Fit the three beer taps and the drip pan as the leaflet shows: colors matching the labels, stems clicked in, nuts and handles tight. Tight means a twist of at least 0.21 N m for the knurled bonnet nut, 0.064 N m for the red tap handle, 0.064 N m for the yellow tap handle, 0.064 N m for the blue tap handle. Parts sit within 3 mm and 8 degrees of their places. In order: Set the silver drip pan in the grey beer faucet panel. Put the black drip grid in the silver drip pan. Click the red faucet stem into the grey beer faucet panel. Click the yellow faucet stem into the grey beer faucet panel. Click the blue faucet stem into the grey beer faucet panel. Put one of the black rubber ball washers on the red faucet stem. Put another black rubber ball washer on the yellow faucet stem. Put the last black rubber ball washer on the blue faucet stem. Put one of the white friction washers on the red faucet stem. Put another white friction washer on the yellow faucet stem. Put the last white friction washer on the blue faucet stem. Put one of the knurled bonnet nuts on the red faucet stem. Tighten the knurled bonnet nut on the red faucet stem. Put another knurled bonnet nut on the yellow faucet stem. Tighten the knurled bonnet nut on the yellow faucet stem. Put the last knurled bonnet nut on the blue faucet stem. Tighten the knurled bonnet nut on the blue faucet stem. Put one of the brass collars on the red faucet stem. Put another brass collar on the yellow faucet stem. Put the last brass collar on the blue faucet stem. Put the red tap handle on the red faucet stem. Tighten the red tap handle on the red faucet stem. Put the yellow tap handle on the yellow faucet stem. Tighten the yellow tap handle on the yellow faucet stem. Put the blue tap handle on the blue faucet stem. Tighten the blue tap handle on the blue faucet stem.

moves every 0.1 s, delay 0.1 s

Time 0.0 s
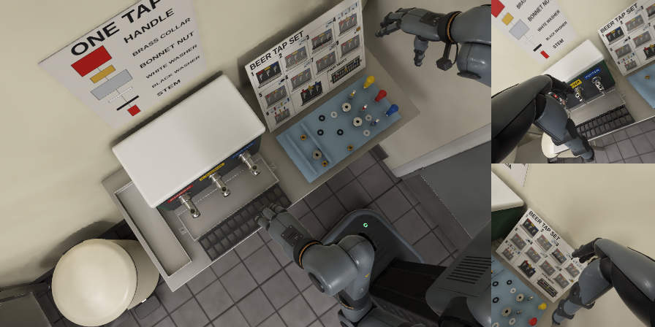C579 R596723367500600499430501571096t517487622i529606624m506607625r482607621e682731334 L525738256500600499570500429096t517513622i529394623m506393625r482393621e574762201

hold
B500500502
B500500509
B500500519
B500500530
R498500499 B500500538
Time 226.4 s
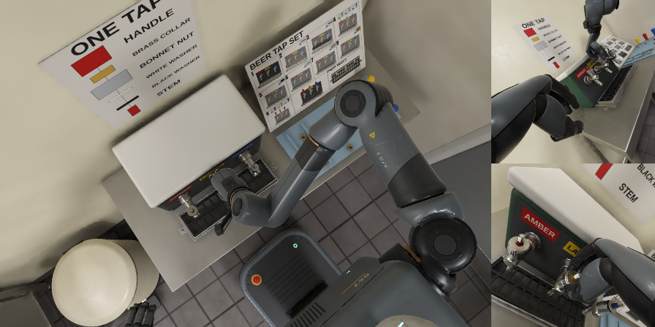C579 R486782285500600499453501589022t516526624i525565624m506564625r486542556e558687314 L436783198504585553494553415022t517473623i525434624m506434625r486434621e498724114

R499499502501553500500t502516496i499493498m500494497 L500500501
R500499501501544500500t500506499i500498499m500498499
R500499501500530500500t500499500i500501500m500501500
R500499501500506499500t500499500i500501500m500501500e496501497
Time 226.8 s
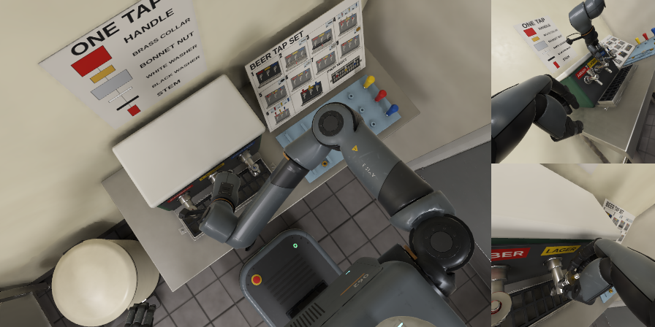C579 R486782286499600500527500596023t516525624i525565624m506565625r486542556e549699307 L435783198505585553494553415022t517473623i525434624m506434625r486434621e498724114

R499499501501482500500t501499500i500502500m500502500
R499500500501462500500t501499500i500503500m500503500
R499500500500450500500t500497499i500504500m500504500e516472518
R500500500500444500500
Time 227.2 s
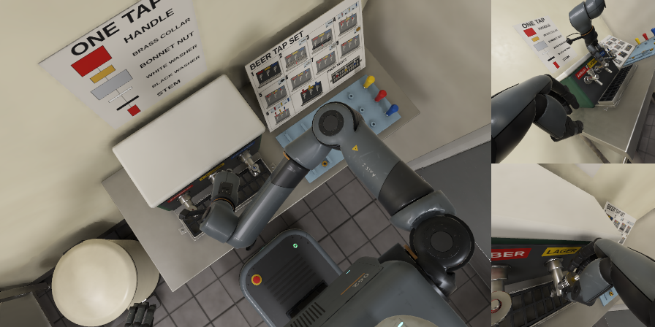C579 R486781286500600501509499600029t517522624i525568624m506567625r486542556e551697308 L435783199505585553494553416022t517473623i525434624m506434625r486434621e498724114

R500500499500443500500e524469518 L501500500
R501501499500444499500
R500500498499444499500t500501500m500502500r500499503e529475514
R500500499499443500500t500502500r500499504e525476512
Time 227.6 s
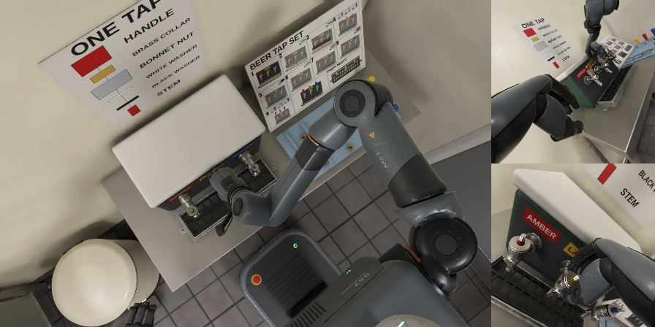C579 R486782286500600501433500574034t516520623i526570624m506569625r486542556e560684316 L436783199505585553494553416022t517473623i525434624m506434625r486434621e498724114

R500500499499443500500
R501500499499444500500r500499504 L499500500
R501500500500444500500
R501500500500443500500
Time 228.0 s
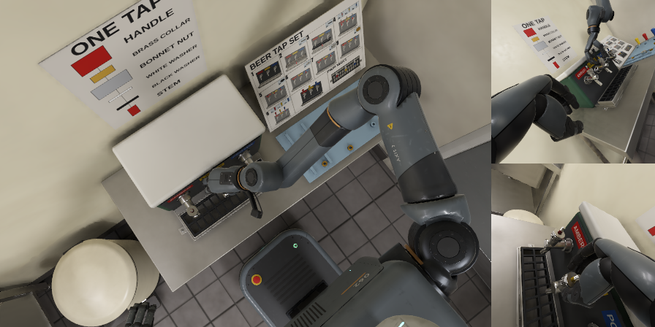C579 R485781285500600501400500500034t516521623i526570624m506572625r487541561e569675319 L436783198505585553494553415022t517473623i525434624m506434625r486434621e498724114

R501501500499443499500
R501501500499444499500e476506492
R500500500500444499500t501502500i500498500m500496499r500500504
R501500500500444499500t501508500i500496500m500494499
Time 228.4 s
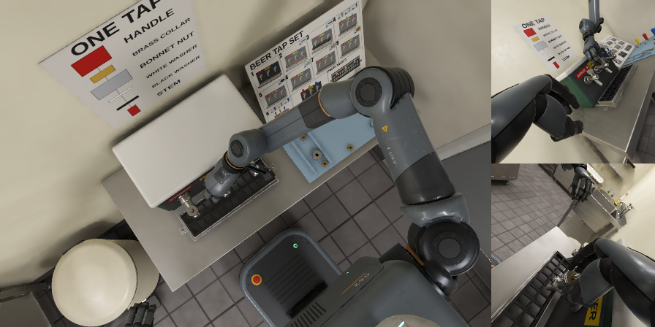C579 R486782285499600501434500425033t516521623i526570624m506572625r487540562e563674317 L435783198504585553494553415022t517473623i525434624m506434625r486434621e498724114

R501499500500446499500t500510500i500496500m500495500
R500499499500455499500t500501500i500496500m500496500
R500500499500469499500t500502500i500499500m500499500
R500500499500494499500t501510497i500495498m500496498r500500498
